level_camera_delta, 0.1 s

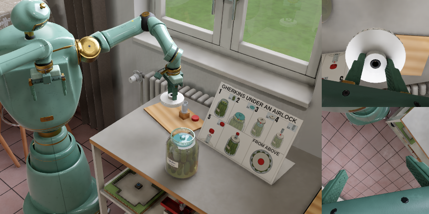R -457 854 1313, 0 100 0, 94 0 34, 110. L 57 953 1463, 0 100 0, -41 0 91, 37. Base. Camera 1177, 0 57 82, 100 0 0

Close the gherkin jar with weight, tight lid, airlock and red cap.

R500500500 L508490446500501499490 B500500500
